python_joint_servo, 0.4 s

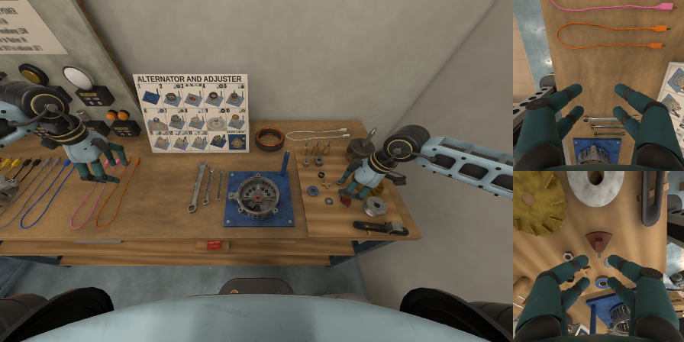R joints 94 77 -110 116 -91 67 60, 417 -297 74, 5 16 -99, -93 38 1, 25, tips 19 -21 131, 19 21 131, -19 21 131, -19 -21 131. L joints 107 83 -108 105 -88 89 23, 425 416 158, 0 0 -100, 100 1 0, 44, tips 19 30 131, 19 -30 131, -19 -30 131, -19 30 131. Torso joints 739. Base. Head 0 54. Camera 126 0 577, 58 0 -81, 0 -100 0
right.servo_j([1.644, 1.340, -1.921, 2.020, -1.587, 1.170, 1.047])
right.gripper.move(0.025)
right.move_thumb(0.019, -0.021, 0.131)
right.move_index(0.019, 0.021, 0.131)
right.move_middle(-0.019, 0.021, 0.131)
right.move_ring(-0.019, -0.021, 0.131)
left.servo_j([1.869, 1.446, -1.880, 1.841, -1.540, 1.546, 0.397])
left.gripper.move(0.044)
left.move_thumb(0.019, 0.030, 0.131)
left.move_index(0.019, -0.030, 0.131)
left.move_middle(-0.019, -0.030, 0.131)
left.move_ring(-0.019, 0.030, 0.131)
torso.move(0.739)
base.move(0.000, 0.000, 0.000)
head.move(0.001, 0.950)

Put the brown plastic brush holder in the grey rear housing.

right.servo_j([1.614, 1.334, -1.934, 2.012, -1.615, 1.128, 1.049])
head.move(0.000, 0.950)
